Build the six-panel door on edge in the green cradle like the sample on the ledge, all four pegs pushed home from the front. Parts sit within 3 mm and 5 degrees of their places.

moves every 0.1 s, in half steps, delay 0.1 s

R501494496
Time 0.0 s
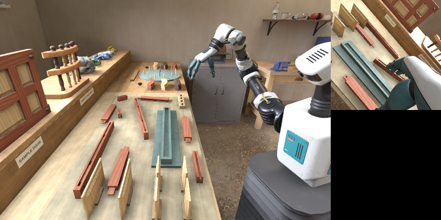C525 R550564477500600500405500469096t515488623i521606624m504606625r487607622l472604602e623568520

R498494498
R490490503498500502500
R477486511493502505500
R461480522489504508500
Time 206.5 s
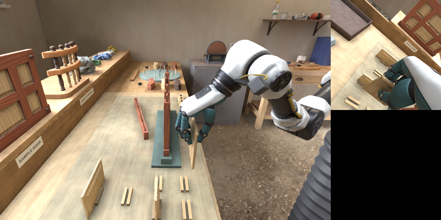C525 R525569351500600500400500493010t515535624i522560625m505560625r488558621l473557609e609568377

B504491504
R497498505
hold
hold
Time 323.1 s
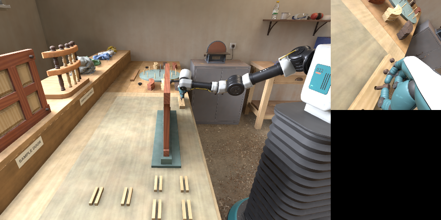C525 R534632571511599503486499599002t518534606i519559608m506544568r490542560l479541554e608589516

R490454475511506533500
R492452473510504537500
R489450469508502537500
R491448467508502537500
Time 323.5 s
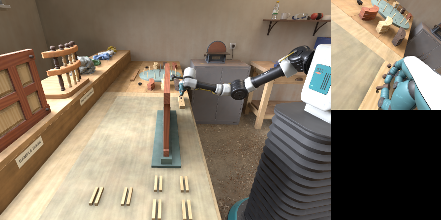C525 R530622566486598511492488599002t518534606i519559608m506544568r490542560l479541554e617598518

R490446463510502537500
R490444459510500537500
R490442459509498535500
R492440457509498535500
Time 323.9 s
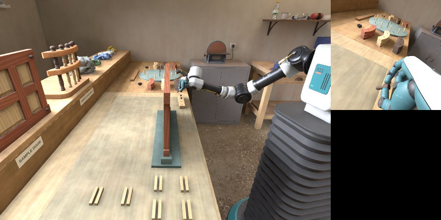C525 R527613560464592516496481598002t518534606i519559608m506544568r490542560l479541554e621602517

R491442455510498537500
R493442455510496537500
R495438452510494537500
R497438452510494537500
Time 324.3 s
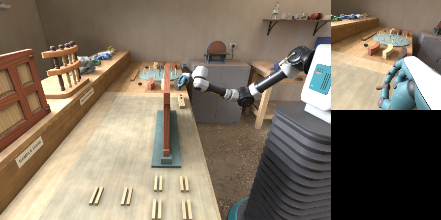C525 R524599550439576522501473596002t518534606i519559608m506544568r490542560l479541554e625607513

R497436450508494537500
R497436450505492536500
R499436450505490536500
R500436447508490537500
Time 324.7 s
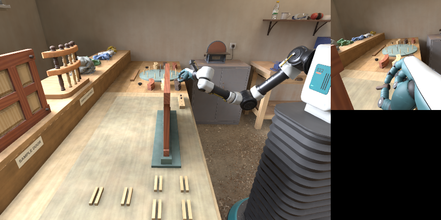C525 R522587541423559522503469595002t518534606i519559608m506544568r490542560l479541554e627609510

R502434447506490538500
R500438447505488534500
R495444454504488530500
R481464470503492520500
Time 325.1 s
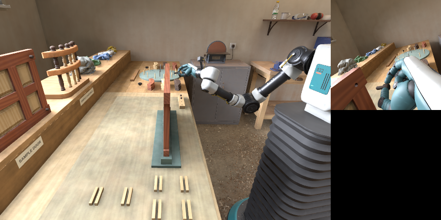C525 R521573529408535517504466594002t518534606i519559608m506544568r490542560l479541554e628612504

R472480486
R479494495
R493496497
hold
